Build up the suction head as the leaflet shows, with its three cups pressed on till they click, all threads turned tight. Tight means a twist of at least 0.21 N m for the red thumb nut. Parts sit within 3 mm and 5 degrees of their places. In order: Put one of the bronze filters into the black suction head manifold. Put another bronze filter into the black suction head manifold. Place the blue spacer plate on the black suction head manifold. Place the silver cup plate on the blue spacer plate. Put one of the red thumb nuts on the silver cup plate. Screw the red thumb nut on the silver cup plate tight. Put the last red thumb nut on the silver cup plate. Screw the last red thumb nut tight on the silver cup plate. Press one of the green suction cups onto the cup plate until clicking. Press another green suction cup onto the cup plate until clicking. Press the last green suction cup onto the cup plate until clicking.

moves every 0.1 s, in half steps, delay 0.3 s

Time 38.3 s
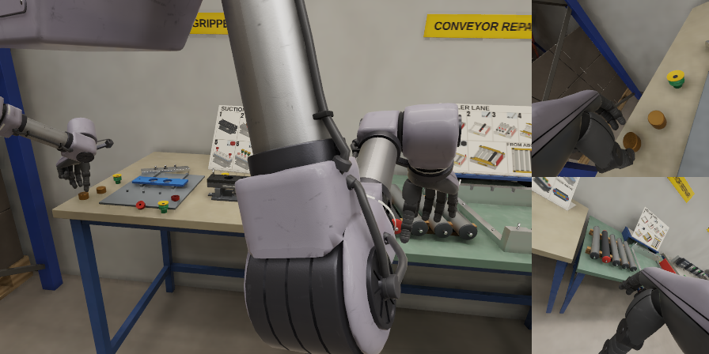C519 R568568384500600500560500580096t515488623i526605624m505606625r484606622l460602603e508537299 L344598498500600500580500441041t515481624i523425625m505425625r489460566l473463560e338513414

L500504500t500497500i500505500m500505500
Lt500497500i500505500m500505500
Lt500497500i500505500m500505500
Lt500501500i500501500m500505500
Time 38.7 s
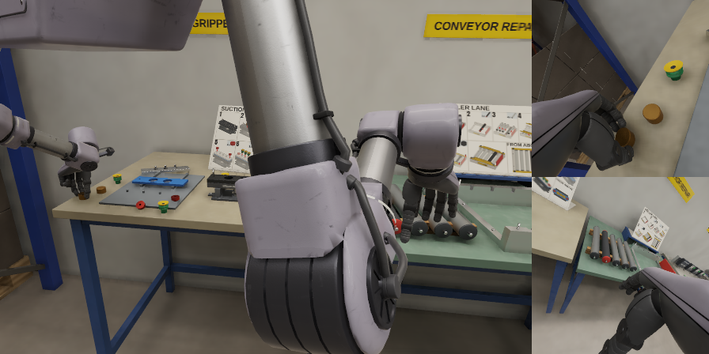C519 R568568384500600500560500580096t515488623i526605624m505606625r484606622l460602603e508537299 L344604499500600500580500441031t515476624i522430625m505431625r489460566l473463560e342519413

Lt500497499i500502499m500501499
Lt501488497i500505498m500504498r500500498l500500498
Lt501480495i499508498m500506497r500500497
Lt501485497i499507499m500506498l500500497
Lr500500497
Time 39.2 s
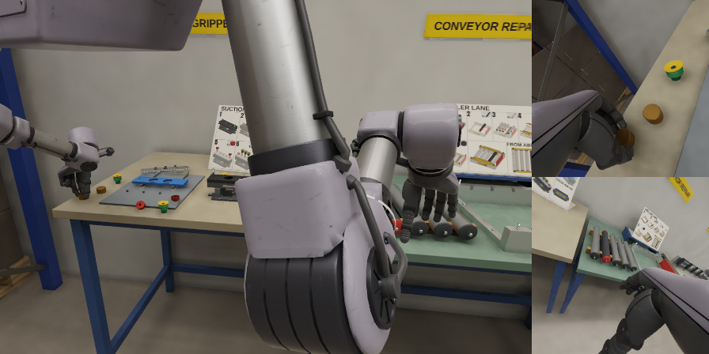C519 R568568384500600500560500580096t515488623i526605624m505606625r484606622l460602603e508537299 L344604499500600500580500441026t515476624i522434625m505435625r489460566l473463560e342519413

L500498500t501486497i499508498m500507498r500500497l500500498
L503488500500502500500t502485496m500507497l500500498
L507472500500508500500m500508497r500500497l500500498
L529454504500522500500t502484496l500500498
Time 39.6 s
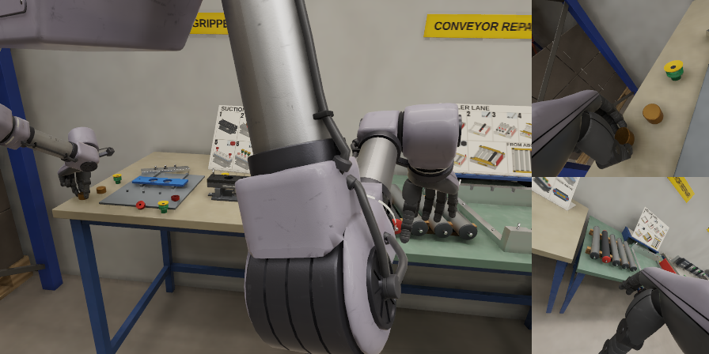C519 R568568384500600500560500580096t515488623i526605624m505606625r484606622l460602603e508537299 L344604498500600500580500441024t515473624i522434626m505435625r489460562l473463557e342519413

L558442506500538500500i499509497r500499497l500499498
L590450507500548500500t501483495l500499498
L610464509500554500500t502481494i499510497m500509496r500499498l500499498
L623474509498558499500t502480494r500499498l500499498
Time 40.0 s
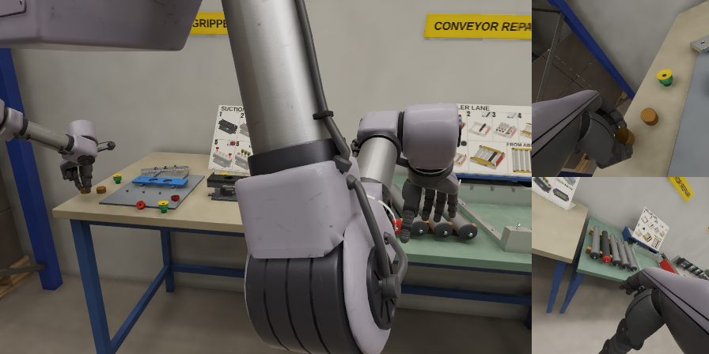C519 R568568384500600500560500580096t515488623i526605624m505606625r484606622l460602603e508537299 L348597499500600500573500432023t515473624i522434625m505435625r489460559l473462554e338514413

L622476510500558500500
L622478510500558500500r500499499l500499499
L622480510498556499500
L624478510500558497500
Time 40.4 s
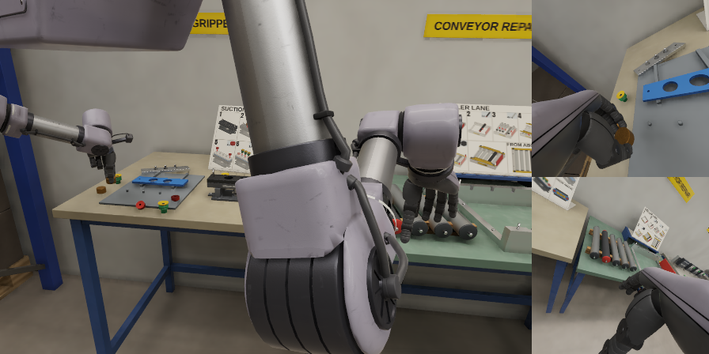C519 R568568383500600500560500580096t515488623i526605624m505606625r484606622l460602603e508537299 L372589500500600500540500408023t515473624i522435625m505435625r488458556l473461552e338515412

L624476510501560498500
L620478509500558500500
L623478512500558500500
L623478512500558500500
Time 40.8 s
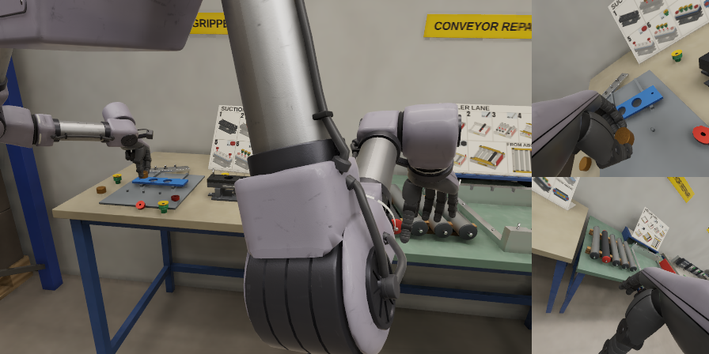C519 R568568384500600500560500580096t515488623i526605624m505606625r484606622l460602603e508537299 L402584503500600500493500400023t515473624i522435625m505435625r488457556l472460551e354528411

L622478510500558500500
L622478510500558500500
L620478509500558497500
L622478510500558497500
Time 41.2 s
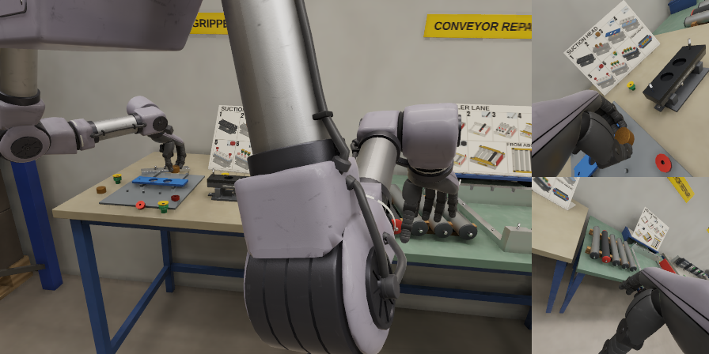C519 R568568383500600500560500580096t515488623i526605624m505606625r484606622l460602603e508537299 L429580505499600500452500413023t515473624i522435625m505435625r488457556l472460551e374538415

L622480510500558500500
L623488509500558500500
L623498509500558500500
L606518509500552500500
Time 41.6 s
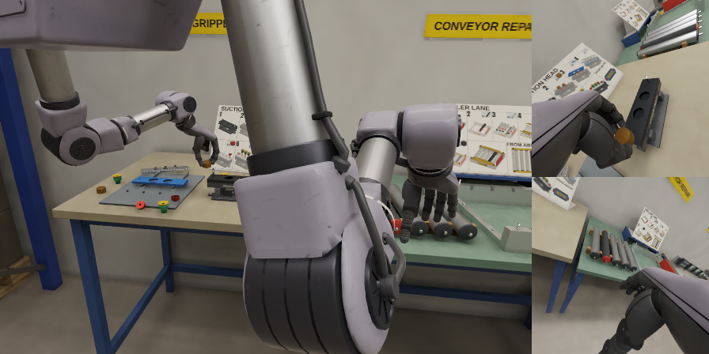C519 R568568384500600500560500580096t515488623i526605624m505606625r484606622l460602603e508537299 L451576507500600500423500436023t515473624i522435625m505435625r488457556l472460551e391540422

L584534507500546500500
L548538503500532500500
L519532501501518498500
L503520500501508498500
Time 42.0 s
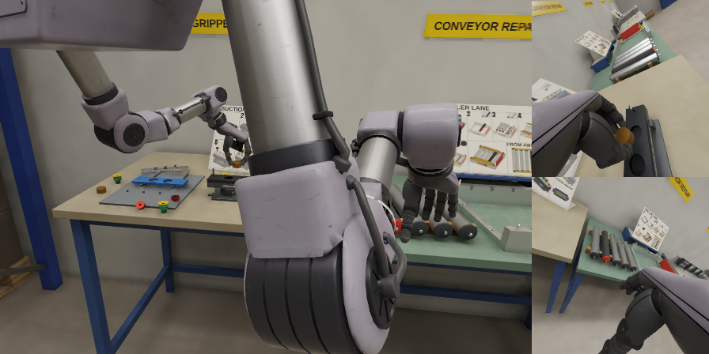C519 R568567384500600500560500580096t515488623i526605624m505606625r484606622l460602603e508537299 L476578509499600500404499472023t515473624i522435625m505435625r488457556l472460551e414536432

hold
hold
hold
hold
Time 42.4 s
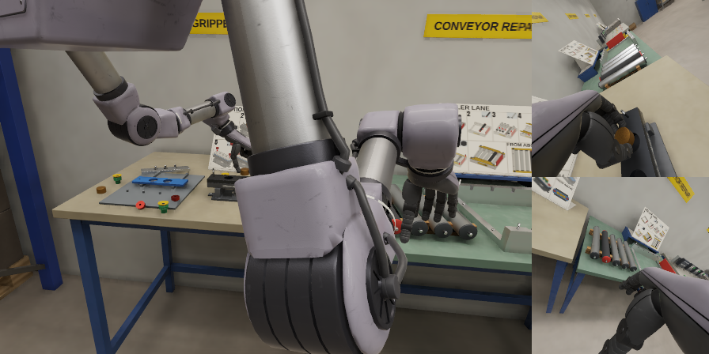C519 R568568384500600500560500580096t515488623i526605624m505606625r484606622l460602603e508537299 L480583509500600500401500484023t515473624i522435625m505435625r488457556l472460551e421532436

L500502500
L500506500497500500500
L500510500
L498510499497500500500
L500512497497500500500
L500512500
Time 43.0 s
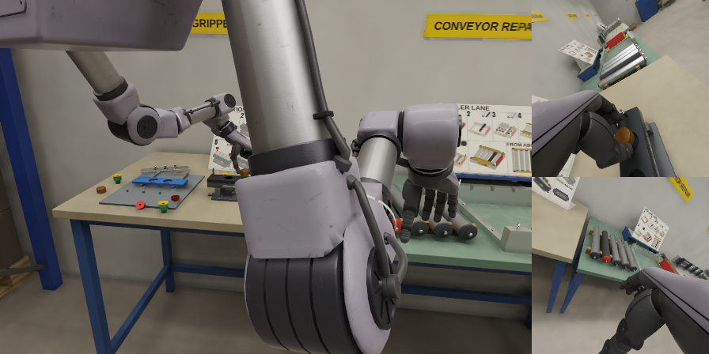C519 R568568384500600500560500580096t515488623i526605624m505606625r484606622l460602603e508537299 L480584509500600499401500484023t515473624i522435625m505435625r488457556l472460551e421532436

L500512500
L500510500
L500510500
hold
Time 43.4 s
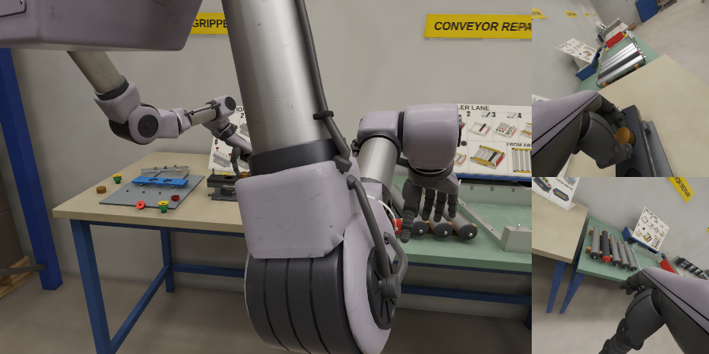C519 R568568384500600500560500580096t515488623i526605624m505606625r484606622l460602603e508537299 L480587508500600498401499485023t515473624i522435625m505435625r488457556l472460551e421532437

L500500500
hold
hold
Lt502488497i499506498m500505498
Lt500498500i500501500m500501500
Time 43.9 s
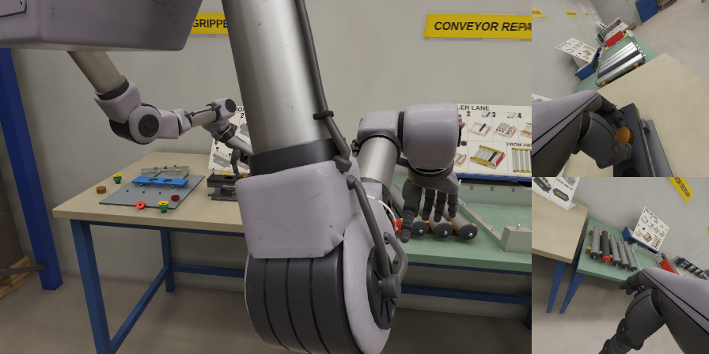C519 R568568384500600500560500580096t515488623i526605624m505606625r484606622l460602603e508537299 L480588508500600498401499484023t515473624i522435625m505435625r488457556l472460551e421532437

Lt500501500i500499500m500499500
hold
Lt500500499i500499500m500499500
Lt500501500i500499500m500499500
Lt500504500i500496500m500496500
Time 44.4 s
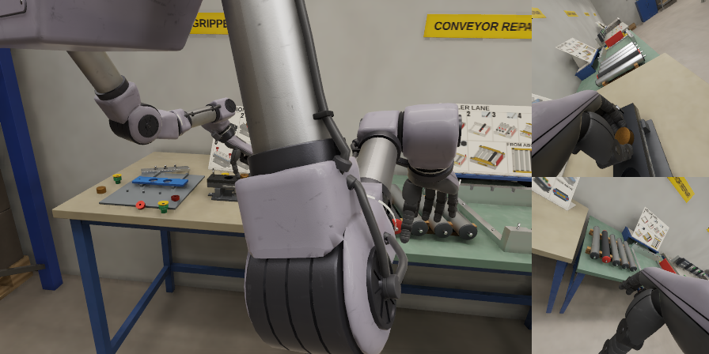C519 R568568384500600500560500580096t515488623i526605624m505606625r484606622l460602603e508537299 L480588508500600498401499484026t515475625i522433625m505434625r488457556l472460551e421532437

Lt500506500i501494500m500493500r500501504l500501503
Lt500504500r500501505l500501504
Li500497500m500496500r500501505l500501505
L500498500r500501506l500501505
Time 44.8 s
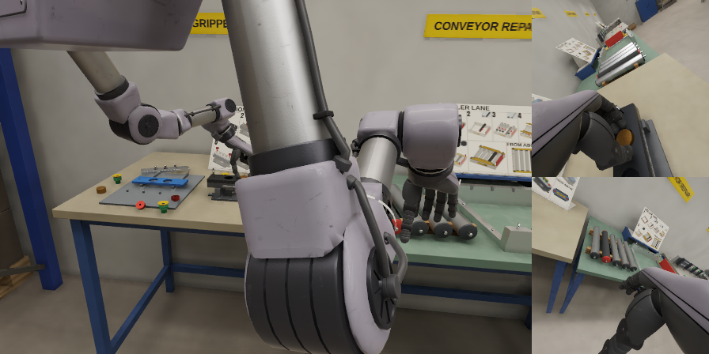C519 R568568384500600500560500580096t515488623i526605624m505606625r484606622l460602603e508537299 L480588508500600498401499484031t515477624i523430625m505431625r488457556l472460551e421532437

L497486500500498500500t500501500i500498500m500498500r500501505l500501504
L494470501500496500500r500501504
L477446501500484500500
L454430501500470500500l500500501
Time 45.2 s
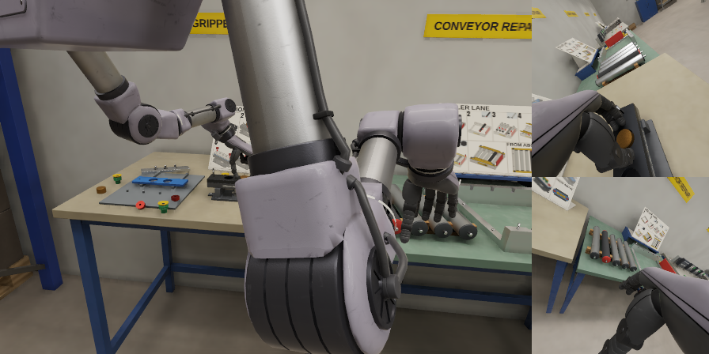C519 R568568384500600500560500580096t515488623i526605624m505606625r484606622l460602603e508537299 L480588508500600498401499484039t515481624i523426625m505426625r489459562l473462557e421532437

L416440503500458500500
L390466504500454500500
L373490503500450500500
L370510504500450500500
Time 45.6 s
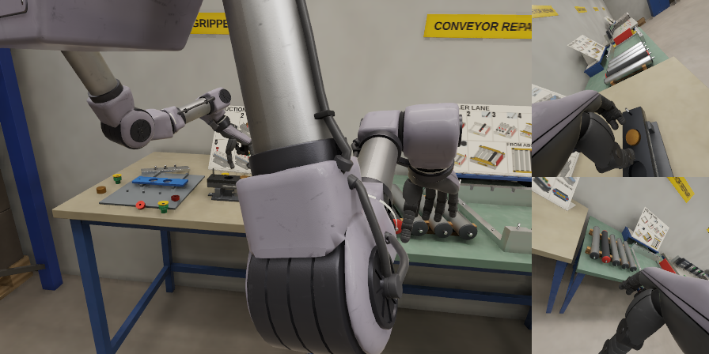C519 R568567384500600500560500580096t515488623i526605624m505606625r484606622l460602603e508537299 L475577509500600498404499472041t515481624i523425625m505425625r489460566l473462559e415535434

L375522504500450500500
L373528503500450500500
L376528503500452500500
L373528503500450500500
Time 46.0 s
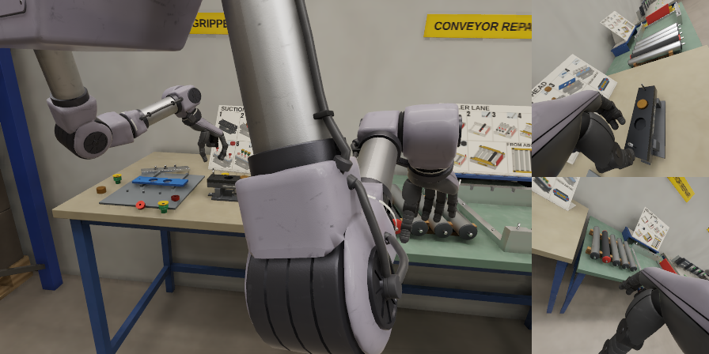C519 R568568384500600500560500580096t515488623i526605624m505606625r484606622l460602603e508537299 L450574509501600499419500441041t515481624i523425625m505424625r489460566l473462560e391538427

L372528505500450500500
L373530503502450501500
L375530504500450503500
L373530503499448502500
